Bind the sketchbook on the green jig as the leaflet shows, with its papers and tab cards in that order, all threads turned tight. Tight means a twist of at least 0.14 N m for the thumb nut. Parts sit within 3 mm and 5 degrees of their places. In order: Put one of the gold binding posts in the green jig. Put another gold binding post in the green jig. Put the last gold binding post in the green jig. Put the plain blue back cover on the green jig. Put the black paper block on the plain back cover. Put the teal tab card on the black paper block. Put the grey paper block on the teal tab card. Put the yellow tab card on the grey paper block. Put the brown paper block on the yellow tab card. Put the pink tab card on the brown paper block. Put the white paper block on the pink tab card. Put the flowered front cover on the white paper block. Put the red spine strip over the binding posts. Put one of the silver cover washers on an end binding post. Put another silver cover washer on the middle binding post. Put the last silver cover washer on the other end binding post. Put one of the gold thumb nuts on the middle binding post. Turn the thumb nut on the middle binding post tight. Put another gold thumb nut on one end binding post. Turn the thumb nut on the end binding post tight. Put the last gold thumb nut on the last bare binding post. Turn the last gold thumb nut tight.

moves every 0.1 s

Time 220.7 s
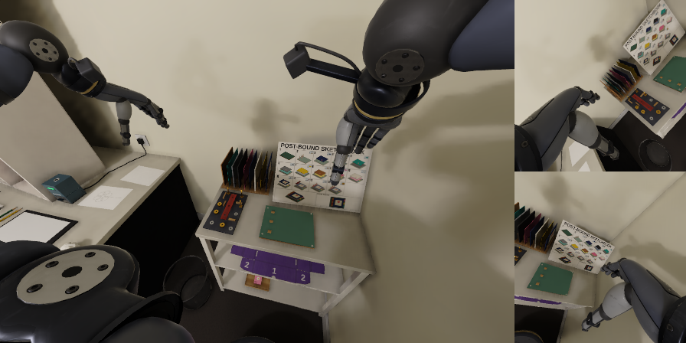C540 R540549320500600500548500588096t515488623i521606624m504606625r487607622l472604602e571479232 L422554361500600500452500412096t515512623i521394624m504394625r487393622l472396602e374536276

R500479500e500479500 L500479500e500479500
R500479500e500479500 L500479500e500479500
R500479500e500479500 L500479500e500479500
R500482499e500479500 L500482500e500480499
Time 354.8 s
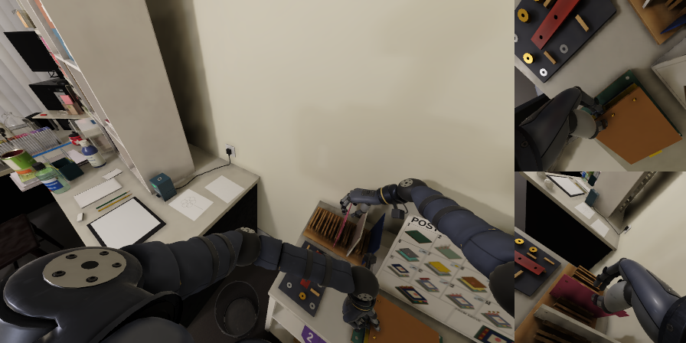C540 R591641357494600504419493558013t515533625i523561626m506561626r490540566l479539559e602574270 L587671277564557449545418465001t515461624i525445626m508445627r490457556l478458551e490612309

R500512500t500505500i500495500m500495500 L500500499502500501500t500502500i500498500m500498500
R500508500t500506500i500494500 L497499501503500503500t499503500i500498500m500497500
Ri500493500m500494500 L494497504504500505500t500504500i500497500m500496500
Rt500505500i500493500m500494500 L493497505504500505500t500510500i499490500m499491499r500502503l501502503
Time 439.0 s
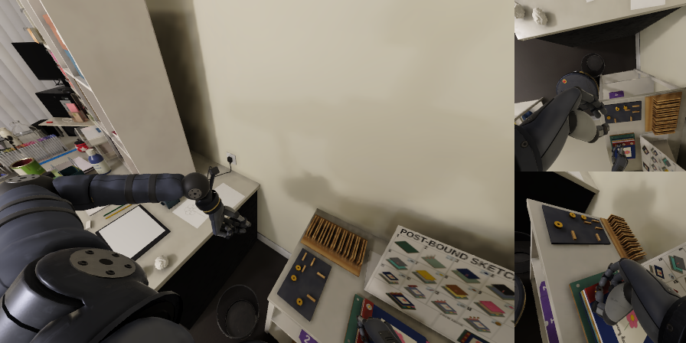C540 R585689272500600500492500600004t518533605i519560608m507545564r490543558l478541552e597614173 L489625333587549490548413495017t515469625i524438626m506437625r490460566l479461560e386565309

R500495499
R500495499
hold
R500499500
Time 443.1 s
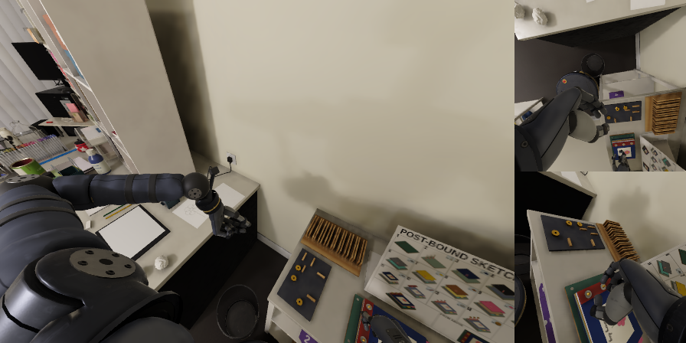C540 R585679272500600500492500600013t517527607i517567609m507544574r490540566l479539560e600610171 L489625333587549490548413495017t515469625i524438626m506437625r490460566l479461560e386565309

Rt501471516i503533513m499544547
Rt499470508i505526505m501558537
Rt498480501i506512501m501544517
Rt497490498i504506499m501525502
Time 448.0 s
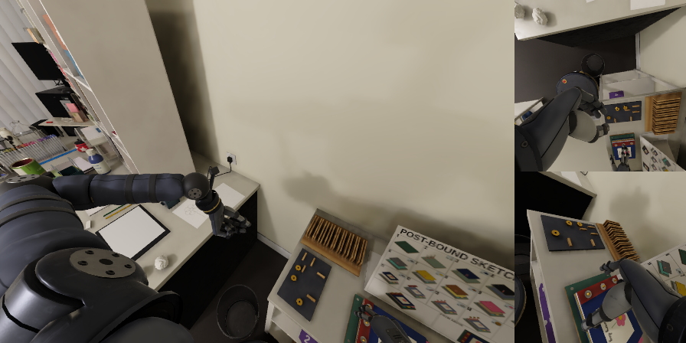C540 R585679272500600500492500600096t515488623i524606624m506606625r490540566l479539560e600610171 L489625333587549490548413495017t515469625i524438626m506437625r490460566l479461560e386565309

R497494502
R492490505500498500500t500509502i500492502m500496500
R484492510500490500500t500517501i500484501m500488499
R476497514500481500500m500488500
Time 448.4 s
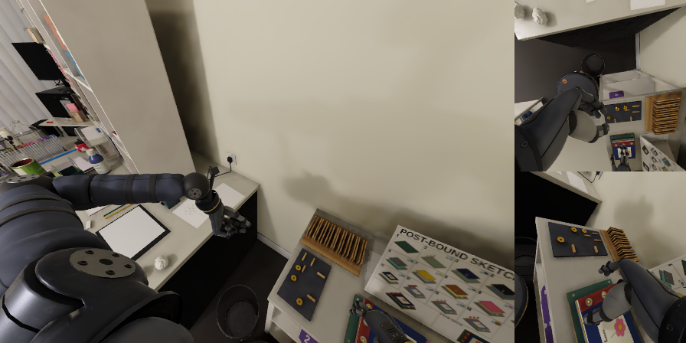C540 R580676275500600500481500598081t515500625i523594626m506598625r490540566l479539560e602611174 L489625333587549490548413495017t515469625i524438626m506437625r490460566l479461560e386565310

R472500517500473500500t500511500i500490500m500488500e515503530
R470501518500466500500t500512500i500489500m500487501e516502538
R469500518500461500500t500514500i500488500m500488500e515502545
R469500518500458500500t500513500i500489500m500488500e511504550
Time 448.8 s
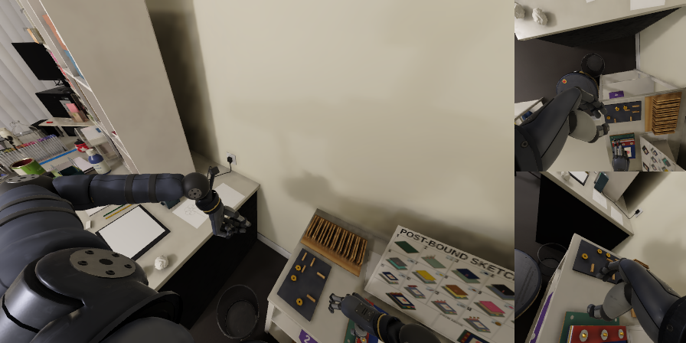C540 R566677282501600500434500575052t515515625i523580626m506583626r490540566l479539560e608612190 L489625333587549490549413495017t515469625i524438626m506437625r490460566l479461560e386565309

R470500518499457501500t500510500i500488500m500488500e504507553
R471499518499457501500t500507500i500495500m500488500
R471499517500457501500t500502500i500494500m500495500
R471500517500457501500t500503500m500496500
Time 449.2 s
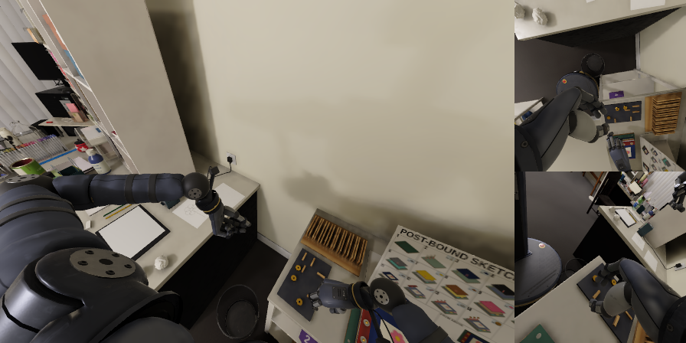C540 R555677289500600500404500527035t515522625i523572626m506572626r490540566l479539560e607615214 L489625333587549490549413495017t515469625i524438626m506437625r490460566l479461560e386565309

R470500517500457500500t500502499i500496499m500498499r500500499l500500499
R470500517500457500500t500502500i500499500m500498500r500501500l501500500
R473507516500459500500r500500501l501500500
R477515514500463500500r500500501l500500501
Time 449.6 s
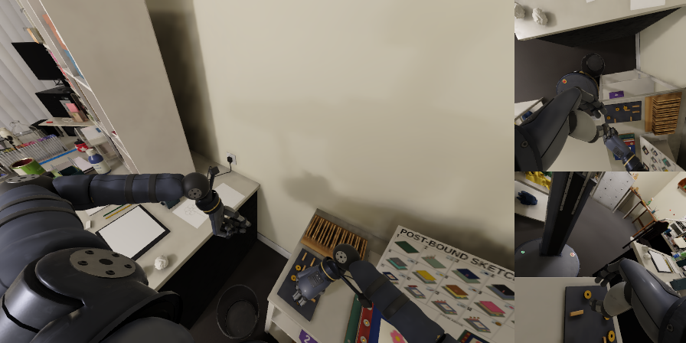C540 R542678296500600500407500464031t515524624i524570625m506570625r490541566l479539559e597616240 L489625333587549490549413495017t515469625i524438626m506437625r490460566l479461560e386565309

R486522508500470500500
R495524503500477500500
R500521500500484500500
R501514500501491500500
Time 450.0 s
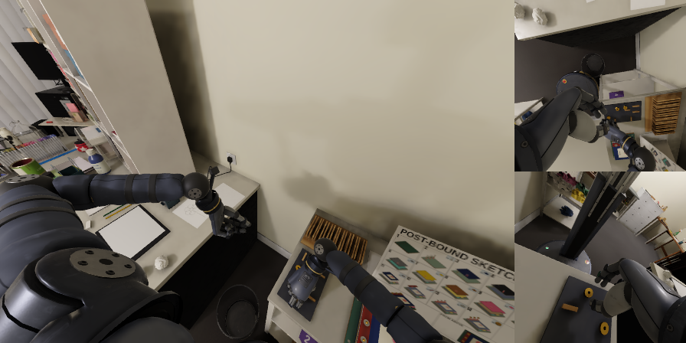C540 R539688299500600499427500431031t515524625i524570626m506570626r490540566l479539560e586615252 L489625333587549490548413495017t515469625i524438626m506437625r490460566l479461560e386565309

R501507499501496500500
hold
hold
R500500500
R500501500
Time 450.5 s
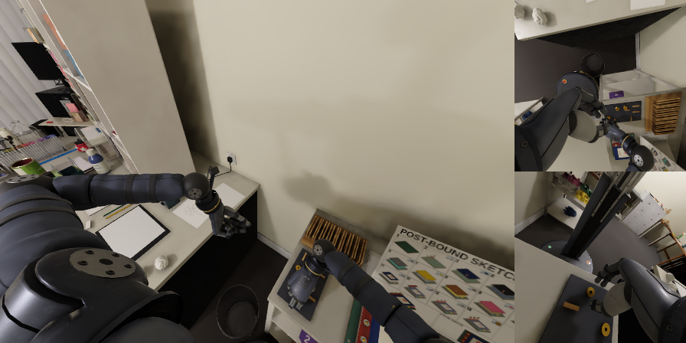C540 R539689298500600500429500430031t515524625i524570626m506570626r490540566l479539560e585616252 L489625333587549490548413495017t515469625i524438626m506437625r490460566l479461560e386565309

R501507498
R502513497
R501515497
R501513499
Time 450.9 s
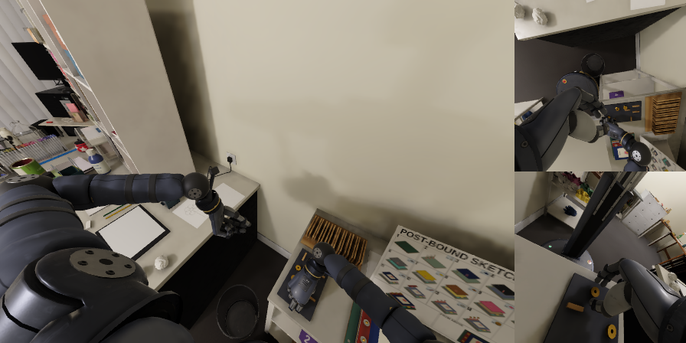C540 R539694298500600500429500430031t515524625i524570626m506570626r490540566l479539560e583617252 L489625333587549490548413495017t515469625i524438626m506437625r490460566l479461560e386565309

R501508499
hold
hold
Rt499505500i500495500m501495500
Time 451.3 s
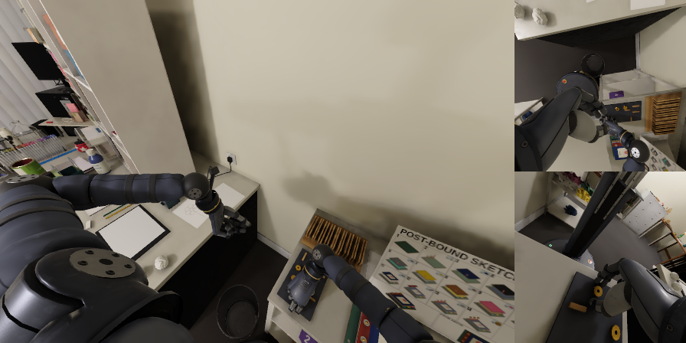C540 R540696298500600500429500430031t515524625i523570626m506570626r490540566l479539560e583617252 L489625333587549490548413495017t515469625i524438626m506437625r490460566l479461560e386565309

Rt500512500i500488500m501488500
Rt500506499i500496499m500497499r500500499l500500499
Rt501511497i499492498m499495498r500500497l501500497
Rt501511496i499495498m499495497
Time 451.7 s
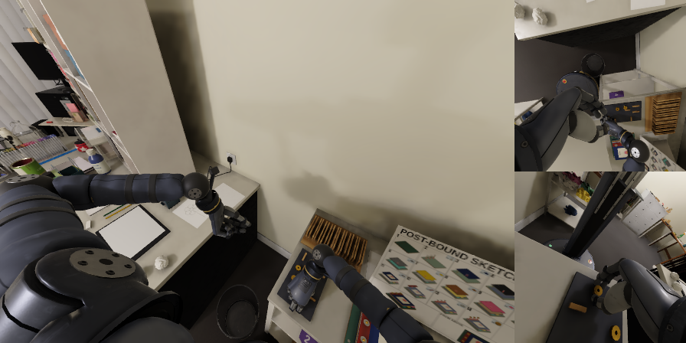C540 R540696297500600500429500430016t515533624i523563625m506563625r490540565l479539558e583617252 L489625333587549490548413495017t515469625i524438626m506437625r490460566l479461560e386565309

Rt501511497i499494499r500500497
Ri499493499r500500497l501500497
hold
Rt500510497r500500497
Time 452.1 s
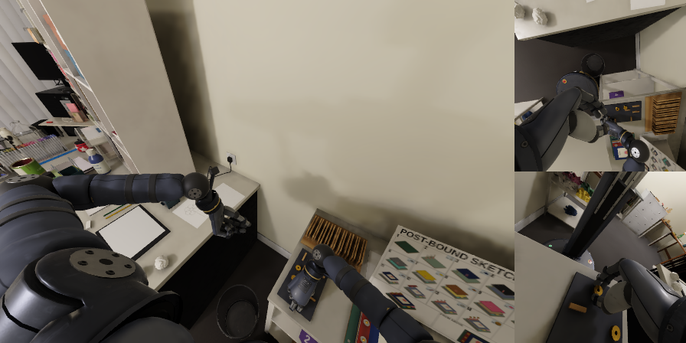C540 R540696297500600500429500430014t515533624i523562626m506562624r490540561l479539555e583617252 L489625333587549490548413495017t515469625i524438626m506437625r490460566l479461560e386565310

Rt500511497r500500497l500500498
Rl500500498
R500499500i499494498m500495498r500501497l500501498
R500492501
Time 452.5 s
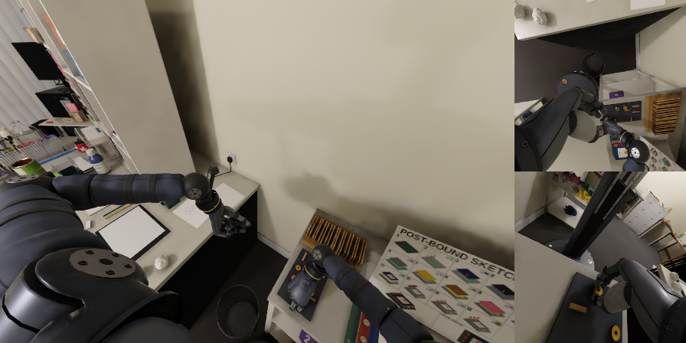C540 R540695297500600500429500430013t515534624i523562626m506562625r490540558l479540553e583617252 L489625333587549490548413495017t515469625i524438626m506437625r490460566l479461560e386565309

R500484501
R501475500500498500500r499501499l500501499
R505471498499497500500
R518475494499496500500
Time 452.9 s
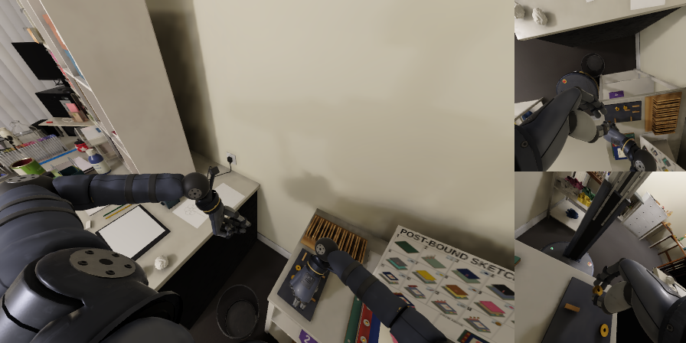C540 R541685297500600500431500428013t515534624i523562626m506562625r490541557l478541552e587615251 L489625333587549490548413495017t515469625i524438626m506437625r490460566l479461560e386565309

R532483490500494500500t500510497r500501499l500501499
R548491486500492500500
R559497482500490500500e531486484
R563500480500489500500e531484483
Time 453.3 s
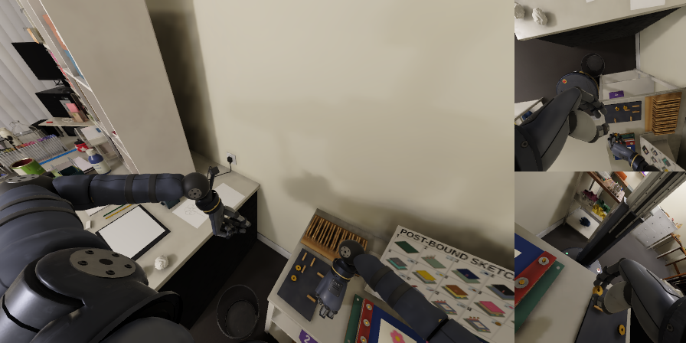C540 R563681290500600500441500419013t515533624i523562626m506562625r490542556l478542551e600611245 L489625333587549490548413495017t515469625i524438626m506437625r490460566l479461560e386565309

R562500481499489500500
R559500482499490500500
R552500484500492500500
R537502489500495499500
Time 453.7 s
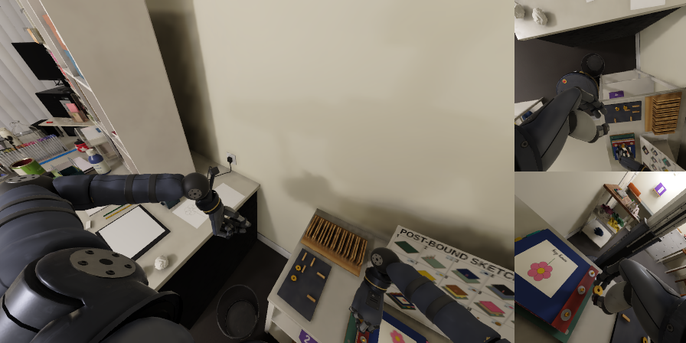C540 R588681283500600500452500412013t515533624i523562626m506562625r490542556l478542551e610605237 L489626333587549490548413495017t515469625i524438626m506437625r490460566l479461560e386565309

R521503494
R508502497500499500500
R502501499500499500500
hold
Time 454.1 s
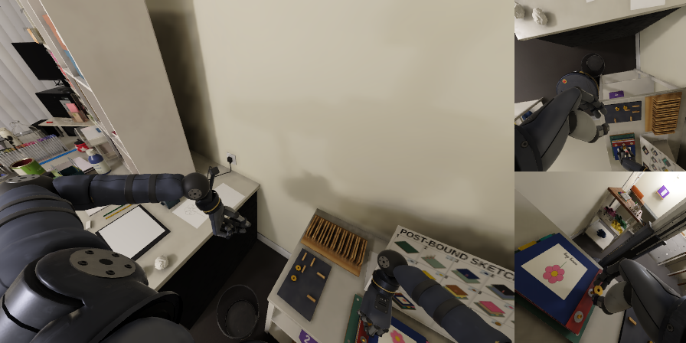C540 R591682282500600500454500411013t515533624i523562626m506562625r490542556l478542551e612604236 L489626333587549490548413495017t515469625i524438626m506437625r490460566l479461560e386565309

hold
R501503501499500499500
R502506501499500498500
R501507501
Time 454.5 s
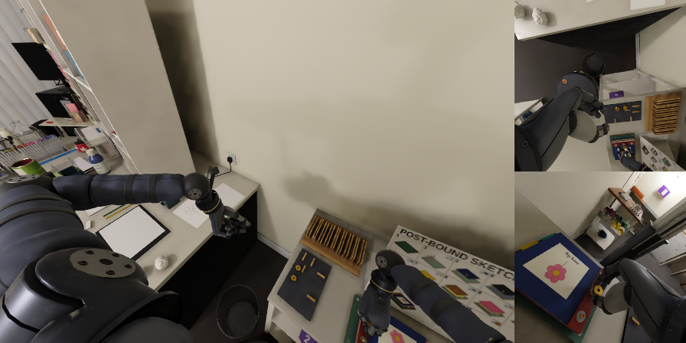C540 R592684282502600499454500411013t515533624i523562626m506562625r490542556l478542551e611604237 L489626333587549490548413495017t515469625i524438626m506437625r490460566l479461560e386565309

R500506500500502500500
R500504500500509500500
R500501500500518500500
R501500499500533500500
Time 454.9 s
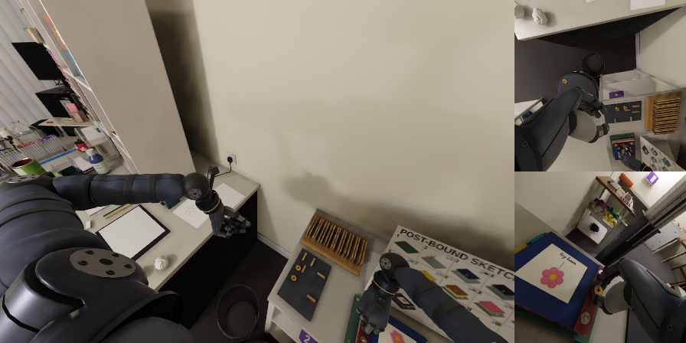C540 R592686282502600498442500418014t514533624i523562625m506562625r490542556l478542551e610605236 L489626333587549490548413495017t515469625i524438626m506437625r490460566l479461560e386565309

R501500499501546500500m500494497r500501499
R501500499501552500500e513501461
R500500499500555500500
R500500499500556500500
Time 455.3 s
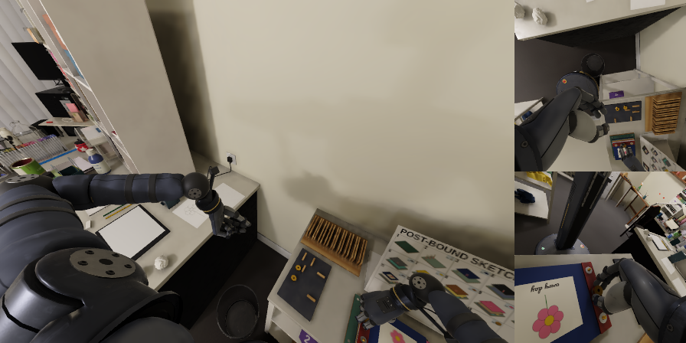C540 R592685282500600497400500491014t514533624i523562625m506562624r490543556l478542551e615606220 L489625333587549490548413495017t515469625i524438626m506437625r490460566l479461560e386565309

R500500499501556500500
R500500498501554500500
R499499499501552500500
R499500499501547499500e503490465
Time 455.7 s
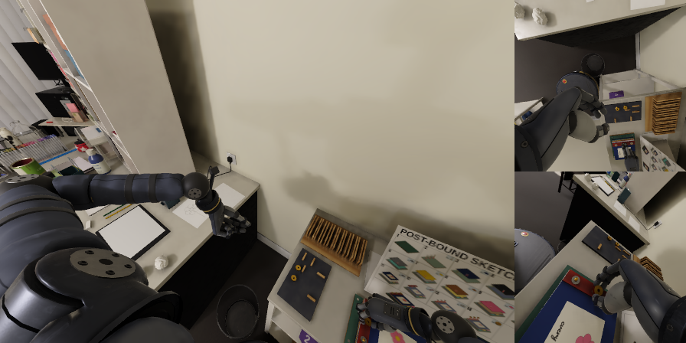C540 R592685281499600498425501566014t514533624i523562625m506562624r490543556l478542551e616605200 L489625333587549490548413495017t515469625i524438626m506437625r490460566l479461560e386565310

R499500499501541499500
R498499500501537500500e492503474
R498500500501536500500e480516473
R498500500501535500500
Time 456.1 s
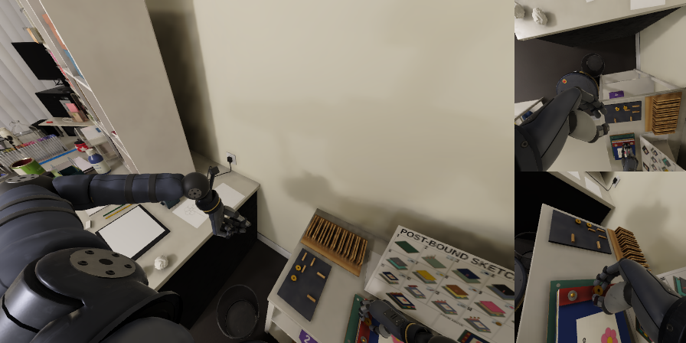C540 R591685281499600499465501594014t514533624i523562625m506562624r490543556l478542551e613606188 L489625333587549490548413495017t515469625i524438626m506437625r490460566l479461560e386565309

R499499500500534500500
R499499501500533500500
R499500501500533500500t503510497
R499500501500535499500
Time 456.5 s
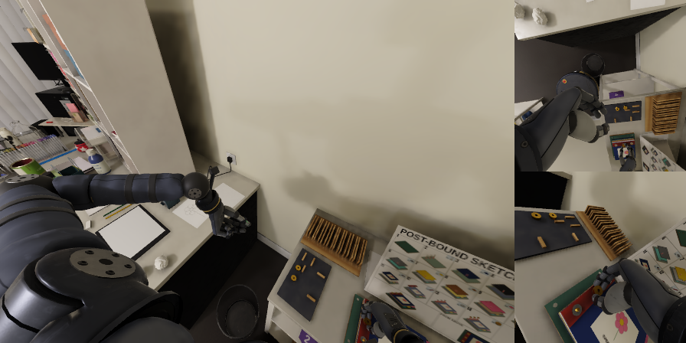C540 R591685281498600500521500598014t514533624i523562625m506562624r490543556l478542551e597618180 L489625333587549490549413495017t515469625i524438626m506437625r490460566l479461560e386565309

R499500500500538499500
R499499500500543499500
R499500501499549500500
R499500501499553500500e436523534
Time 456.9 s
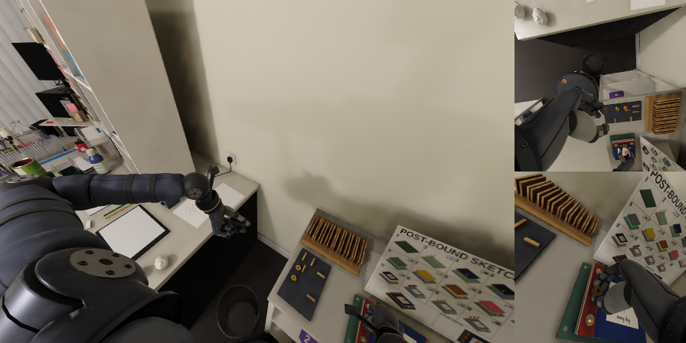C540 R591686282498600502578500563014t515533624i523562625m506561624r490543556l478542551e566632183 L489625333587549490549413495017t515469625i524438626m506437625r490460566l479461560e386565310

R498500501499555500500e471514540
R498500502499555500500e498509544
R499500502499553500500e508506548
R500500502499542499500e503503541
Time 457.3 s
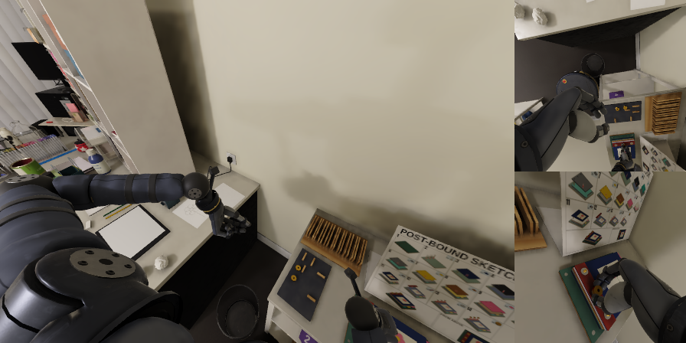C540 R591686282500600502599500489014t515533624i523562625m506561624r490543556l478542551e560637200 L489625333587549490549413495017t515469625i524438626m506437625r490460566l479461560e386565309

R499499502499528500500
R498499501499515500500
R498499501499505500500
hold
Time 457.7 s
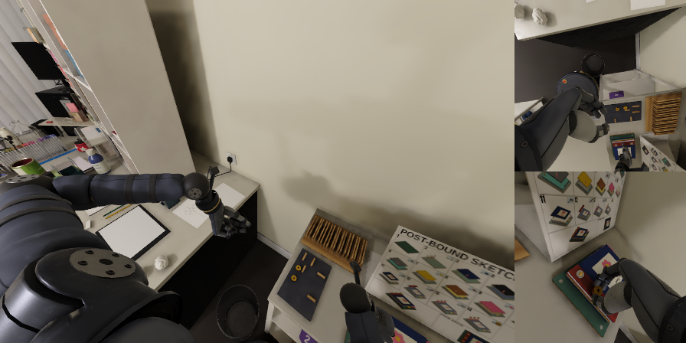C540 R591686282501600501595499470014t515533624i523562625m506561624r490543556l478542551e558637208 L489625333587549490548413495017t515469625i524438626m506437625r490460566l479461560e386565309

hold
R500500500500498500500t501510498i500496499m500495499
R500500500500495500500t500504499i500499499m500498499
R499499500500489500500t500499500i500501500m500501500
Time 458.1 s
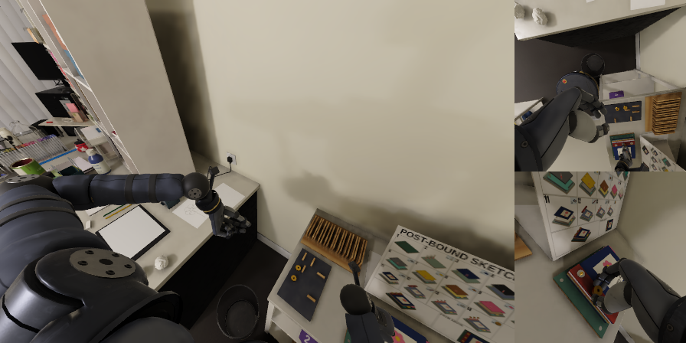C540 R591686282501600501597499475014t515533624i524562625m506562624r490543556l478542551e559637207 L489625333587549490548413495017t515469625i524438626m506437625r490460566l479461560e386565309

R500500500500480501500t500498500i499502500m500502500
R501500499499466501500t500497500i499503500m500503500e530493468
R501500499499453500500i500502500
R501500499500446500500t500498500e554478457
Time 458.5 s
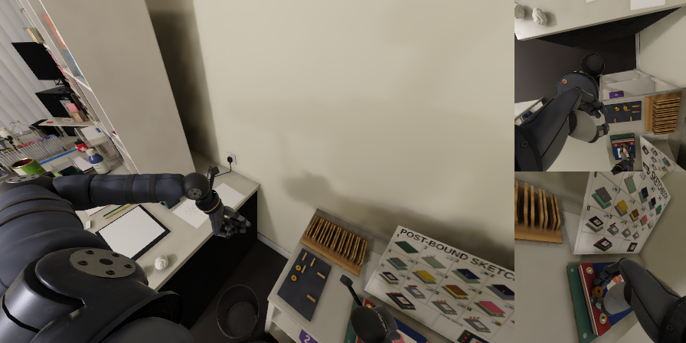C540 R591686282500600500598500522020t515530624i523565625m506565624r490543556l478542551e571634195 L489625333587549490548413495017t515469625i524438626m506437625r490460566l479461560e386565309

R500500499500443500500m500499500
R500500499499442500500
R500500500499443501500i500501500m500499500r500499501l500499501e566456486
R500500500500448501500t500499500m500501500r500499502
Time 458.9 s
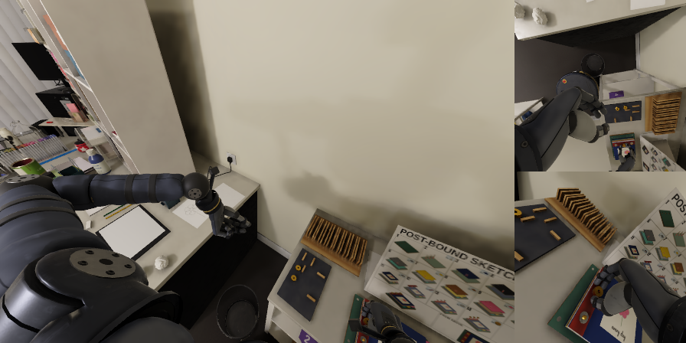C540 R591686282501600499538501593021t515529624i524566625m506564624r490542556l478541551e597619184 L489625333587549490548413495017t515469625i524438626m506437625r490460566l479461560e386565310

R501500499500453501500m500502501r500498506l501498505
R501500500500458501500t500499500r500499505l501499504
R502499500501463501500
R502499500501467501500r500500502l500500502
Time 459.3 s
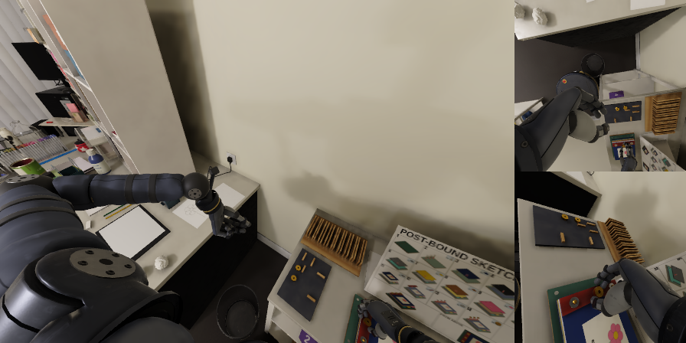C540 R591686281501600500478501597023t515528624i524566625m506566625r490541561l479540555e616602190 L489625333587549490548413495017t515469625i524438626m506437625r490460566l479461560e386565309

R502499500500471501500r500500502
R502500501500473500500r500500502l500500502
R503500501500474500500r500500502
R502500501499473500500r500500502l500500502
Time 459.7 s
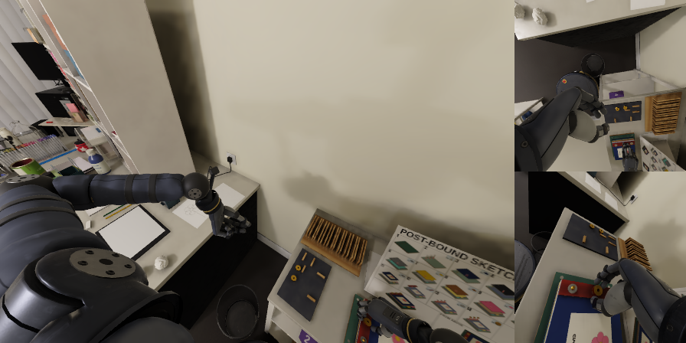C540 R592686281501600499441501580023t515528624i524566625m506566625r490541564l478540558e625592200 L489625333587549490548413495017t515469625i524438626m506437625r490460566l479461560e386565309

R500499500499469501500r500500502
R499499500500464501500
R499499501500455501500r500499501
R499500501500447500500l501499501
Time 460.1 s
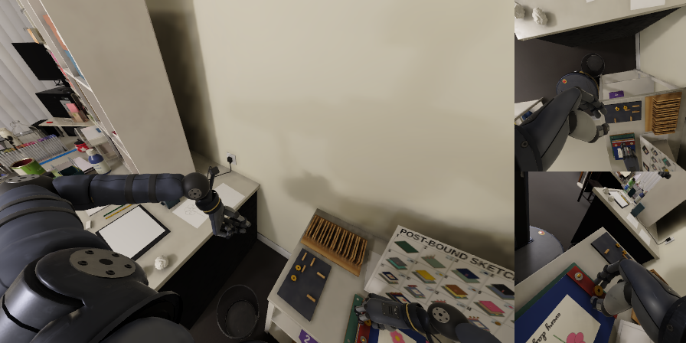C540 R591686282500600499405501532023t515528624i524566625m506566625r490540566l478540559e623595210 L489625333587549490548413495017t515469625i524438626m506437625r490460566l479461560e386565310

R499500502500443500500
R500500501500442500500e489504550
R500500501500442500500
R501500500499443500500
